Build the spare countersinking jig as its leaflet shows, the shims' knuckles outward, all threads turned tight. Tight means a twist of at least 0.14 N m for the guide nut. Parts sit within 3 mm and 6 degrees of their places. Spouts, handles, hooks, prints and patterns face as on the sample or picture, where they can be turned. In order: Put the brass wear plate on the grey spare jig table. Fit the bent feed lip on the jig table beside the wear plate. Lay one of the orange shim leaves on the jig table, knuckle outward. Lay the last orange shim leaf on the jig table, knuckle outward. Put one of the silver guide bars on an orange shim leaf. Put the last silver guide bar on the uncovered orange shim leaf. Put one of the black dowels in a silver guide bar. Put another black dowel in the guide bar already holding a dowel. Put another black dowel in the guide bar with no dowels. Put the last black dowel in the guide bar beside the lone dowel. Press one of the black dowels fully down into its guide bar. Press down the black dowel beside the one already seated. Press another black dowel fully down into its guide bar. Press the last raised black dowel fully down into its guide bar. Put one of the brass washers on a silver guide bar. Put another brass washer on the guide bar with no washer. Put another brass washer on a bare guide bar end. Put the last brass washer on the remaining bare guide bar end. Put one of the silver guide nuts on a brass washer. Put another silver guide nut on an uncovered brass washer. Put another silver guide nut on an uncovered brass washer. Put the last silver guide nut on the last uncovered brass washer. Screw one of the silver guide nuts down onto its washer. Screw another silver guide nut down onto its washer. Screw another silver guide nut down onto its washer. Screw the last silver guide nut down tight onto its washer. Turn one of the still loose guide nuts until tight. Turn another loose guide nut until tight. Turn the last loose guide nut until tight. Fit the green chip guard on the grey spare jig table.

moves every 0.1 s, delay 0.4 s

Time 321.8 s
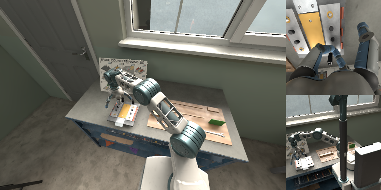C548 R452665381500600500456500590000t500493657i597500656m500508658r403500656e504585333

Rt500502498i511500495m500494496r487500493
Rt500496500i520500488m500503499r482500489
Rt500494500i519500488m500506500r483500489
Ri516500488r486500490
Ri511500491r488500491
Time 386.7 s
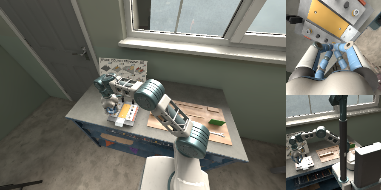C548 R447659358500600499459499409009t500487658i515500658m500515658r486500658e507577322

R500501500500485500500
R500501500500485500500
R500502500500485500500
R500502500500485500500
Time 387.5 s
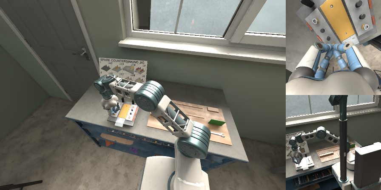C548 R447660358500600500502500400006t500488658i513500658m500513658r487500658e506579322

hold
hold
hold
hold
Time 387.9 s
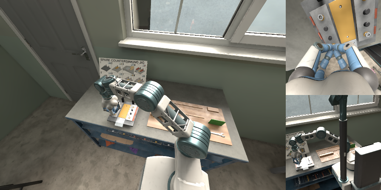C548 R447661358500600500520500402006t500488658i513500658m500513658r487500658e506579322

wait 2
R501502500500495500500
R501505500500490500500
R500506500500487500500
R500506499500488501500
R500507499500492501500
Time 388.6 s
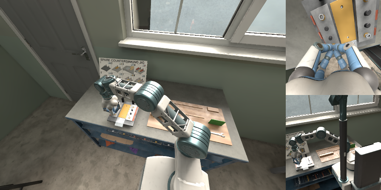C548 R447661358500600500521500402006t500488658i513500658m500513658r487500658e506579322

R501508500500497500500
R500506500
Ri499500500m500499500r501500500
hold
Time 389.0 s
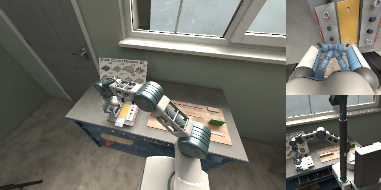C548 R447664358500600500536500407006t500488658i513500658m500513658r487500658e506580322

Rt500501499i498500500r502500500
R501503500500504500500
R500504500500523500500m500498499e499505501
R500504500500544500500i497500499r502500499
R500503500500555500500
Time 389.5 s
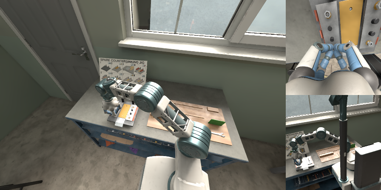C548 R446665358500600500539500408006t500488658i513500658m500513658r487500658e506580322

R500503500499557500500
R500504500499557500500m500498499
R500504500500557499500
R500503500500558499500r503500498
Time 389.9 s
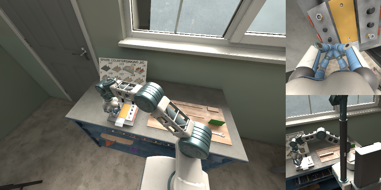C547 R446665358500600500508500400006t500488658i513500658m500513658r487500658e506581322

R500503500500558500500i496500498e500501500
R500503500500557500500t500502499m500498499
R500503500500557500500
R500503500500557500500m500497499
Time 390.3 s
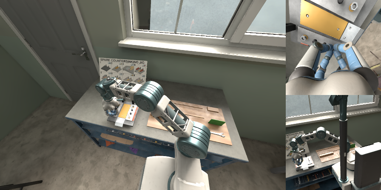C547 R446665358500600500425500434006t500487658i513500658m500513658r487500658e505579322

R500503500500557500500r504500499
R500503500500557500500
R500503500500558500500i496500498e499503501
R500503500500558500500
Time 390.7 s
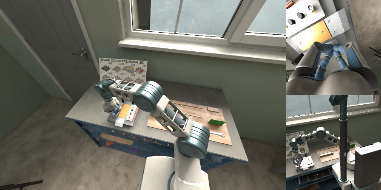C548 R447665358500600501400500500006t500488657i513500658m500512657r487500657e505579322

R500504500500557501500
R500504500500557500500
R501503500499557500500t500502500
R500504500499557500500r504500498
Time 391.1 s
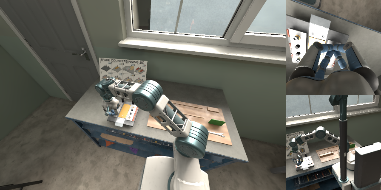C548 R447665358501600501441500580006t500488657i512500658m500512658r487500658e505578322

R500503500500557500500
R500504500500558500500
R500504500500558500500t500502499r504500498e501501500
R501503500500557500500m500496498
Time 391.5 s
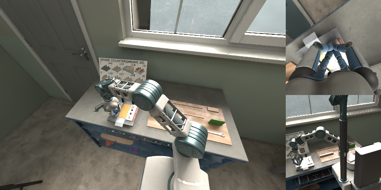C548 R447665358500600500508500600006t500488657i512500657m500512658r487500658e504577322

R501504500500557500500
R500504500500558499500r504500498
R500504500500554499500
R500504500500534500500
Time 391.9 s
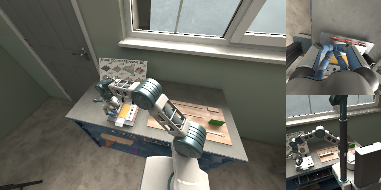C548 R446665358500600500585500553006t500488658i512500657m500513658r488500658e504576322

R501503500500513500500t500502499
hold
hold
R500500500m500495498
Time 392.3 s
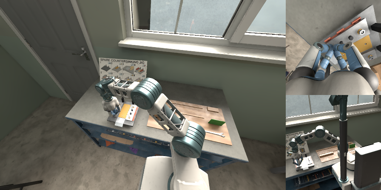C548 R446665358500600500599500485005t500488658i512500657m500513658r488500657e503575322

R500497500500497500500i497500499
R500497500500478500500r503500499
R501498500500457500500t500501500i499500500m500498499r501500500
R501499500500446500500t500499500i500500501m500499500r500500501e502505501
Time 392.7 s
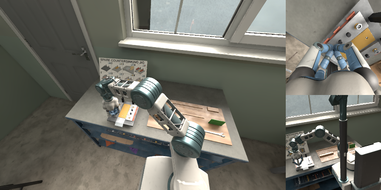C548 R447665358500600500597500474005t500488658i512500657m500513658r488500657e503575322

R500499500500444500500t500499500i501500500m500501500r499500500
R500500500500443500500t500500499i500500499m500500499r500500499
R500500500500443500500i499500499m500500499r501500499
R500500500499444500500t500501500m500499500
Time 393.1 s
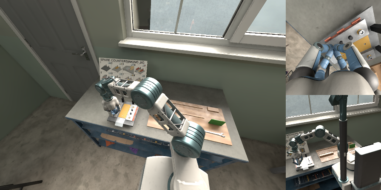C548 R447664358500600500599500515005t500488658i512500658m500512657r488500658e504575322

R500499500499444500500
R500500500500444500500
R500500500500444500500e502505500
R500500500500443500500
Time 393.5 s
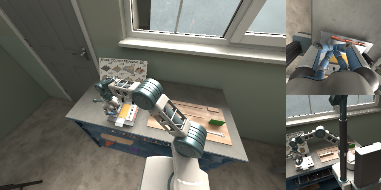C548 R447664358500600500564500577006t500487657i513500657m500513657r487500657e505576322

R501500500500443500500
R500500499500444500500
R500500500500444500500
R500500501500444500500
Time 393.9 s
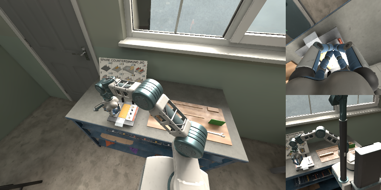C548 R447664358500600500487500599006t500487658i513500658m500513658r487500658e505577322

R500500500500444500500e502505500
R500500500500444500500
R501500500500443500500
R500500500500443500500
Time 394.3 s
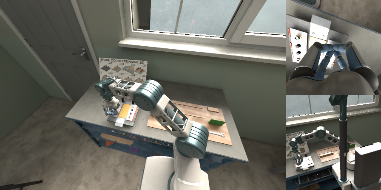C548 R447664358500600500412500548006t500487658i513500658m500513658r487500658e505577322

R500500500500444500500
R500500500500444500500
R500500500500444500500
R500500500500444500500e502505500
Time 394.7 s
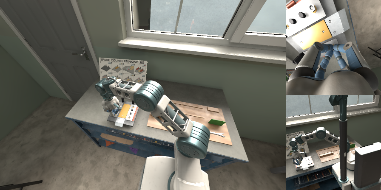C548 R447664358500600500402500478006t500487658i513500658m500513658r487500658e506578322

R500500500500443500500
R500500500500443500500
R500501499500447500500
R500503500500467500500
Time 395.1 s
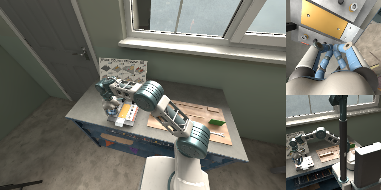C548 R447664358500600500450500414006t500487658i513500658m500513658r487500658e506579322

R501506500500491500500
R500505500500521500500
R500504500500544500500
R500504500500555500500e500500500
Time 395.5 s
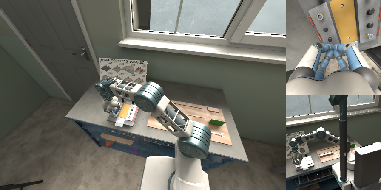C548 R447664358500600499528499404006t500487658i513500658m500513658r487500658e506580322

R500503500500558500500e501502500
R500503500500558500500m500498499
R500504500500558499500t500501499
R500504499500558499500m500497499r502500500
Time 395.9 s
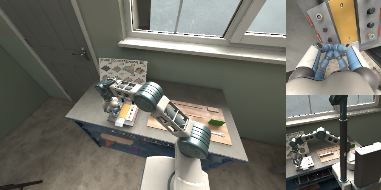C548 R446665358500600500508500400007t500487658i513500658m500513658r487500658e506580323

R500503499500557500500t500502499i498500500
R500503500500557500500m500497498
R500503500500558500500r502500499e499501500
R500504500500558500500i498500499m500497498
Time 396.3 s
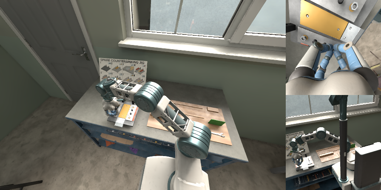C547 R446666358500600500432500426007t500487658i513500658m500513658r487500658e506580322

R500503500500557500500
R500503500500557500500m500497499r502500499
R500503500500558500500i497500499
R500503500500558500500t500503499i497500499m500496499e500501500
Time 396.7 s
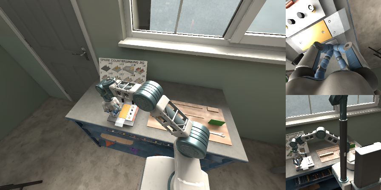C547 R447665358500600500400500500006t500487658i513500658m500513658r487500658e505579322

R500503500499558500500
R500503500500558500500i497500498
R500504500500557500500r503500498
R500504500500557500500
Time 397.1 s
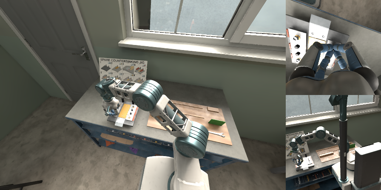C547 R447665358500600501432500574006t500487658i513500658m500513657r487500658e505577322

R500503500500558500500
R500503500500558500500e500500500
R500504500500557500500t500503499m500496498
R501504500500557500500i497500499r503500499
